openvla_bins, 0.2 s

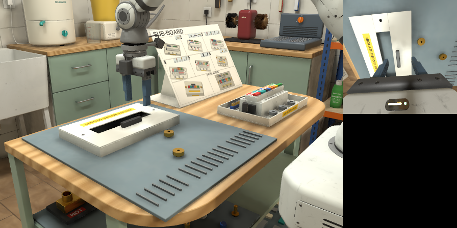R -95 -43 903, 2 94 34, 75 21 -62, 64. Base. Camera 373, -1 -94 -34

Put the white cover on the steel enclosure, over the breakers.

117 142 126 128 128 128 148 128 128 128
